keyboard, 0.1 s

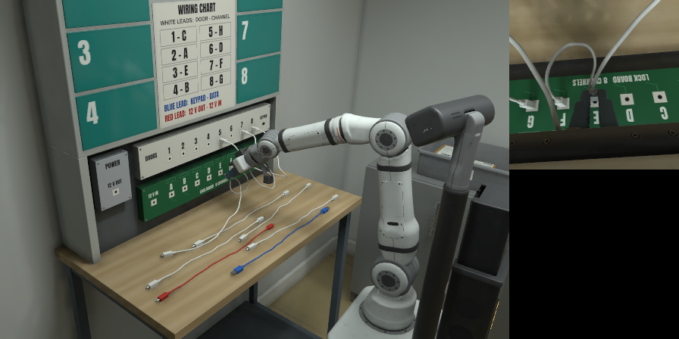R -64 657 1427, -56 68 47, -63 1 -77, 11. Base. Camera 774, 1 41 91, 100 -2 0

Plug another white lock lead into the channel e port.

> a5 w5 j1 x11
